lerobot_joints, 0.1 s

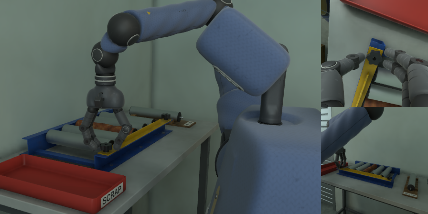R joints -16 132 44 135 -72 42 162, 485 -302 83, -1 0 -100, 100 5 -1, 44, tips 0 -34 176, 15 32 178, -15 32 178. Torso joints 368. Base. Camera 118 647 416, 20 -96 -21, -98 -22 3
{"j1.pos": -15.7, "j2.pos": 131.8, "j3.pos": 44.3, "j4.pos": 135.3, "j5.pos": -71.8, "j6.pos": 42.1, "j7.pos": 161.7, "grip.pos": 29, "thumb_x.pos": 0.0, "thumb_y.pos": -33.9, "thumb_z.pos": 176.0, "index_x.pos": 15.2, "index_y.pos": 32.3, "index_z.pos": 178.0, "middle_x.pos": -15.2, "middle_y.pos": 32.1, "middle_z.pos": 177.9, "t1.pos": 368.4, "forward.pos": 0.0, "left.pos": 0.0, "turn_left.pos": 0.0}

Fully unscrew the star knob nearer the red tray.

{"j1.pos": -15.6, "j2.pos": 131.9, "j3.pos": 44.3, "j4.pos": 135.3, "j5.pos": -71.9, "j6.pos": 42.1, "j7.pos": 162.1, "grip.pos": 29, "thumb_x.pos": 0.0, "thumb_y.pos": -34.0, "thumb_z.pos": 176.0, "index_x.pos": 15.2, "index_y.pos": 32.9, "index_z.pos": 177.8, "middle_x.pos": -15.2, "middle_y.pos": 32.2, "middle_z.pos": 177.8, "t1.pos": 368.4, "forward.pos": -0.1, "left.pos": 0.0, "turn_left.pos": 0.0}
